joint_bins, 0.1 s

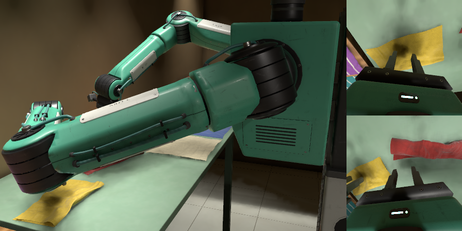R joints 105 17 -124 94 -89 56 -92, 625 -52 99, 20 0 -98, -20 -98 -4, 40. L joints 69 31 -78 85 72 -89 27, 650 159 52, 0 0 -100, -42 -91 0, 41. Torso joints 636. Base. Camera -11 852 489, 37 -89 -26, -92 -38 -1

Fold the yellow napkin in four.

128 127 128 130 125 127 129 92 130 128 126 126 130 129 114 94 129 128 128 128
